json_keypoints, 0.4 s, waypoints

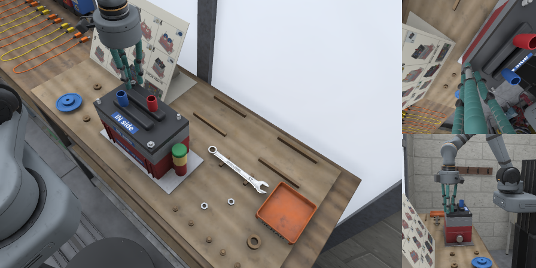R 462 140 1043, 0 0 -100, -22 -98 0, 27. Base. Camera 155 -365 1560, 46 37 -81, 65 -76 2
{"arm": {"points": [461.5, 140.1, 1162.6, 466.9, 163.4, 1042.7, 456.6, 117.5, 1042.5]}, "base": [0.0, 0.0, 0.000]}

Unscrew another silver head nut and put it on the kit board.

{"arm": {"points": [461.7, 139.7, 1163.1, 483.6, 148.9, 1043.1, 440.1, 130.7, 1043.0]}, "base": [0.1, 0.0, 0.000]}
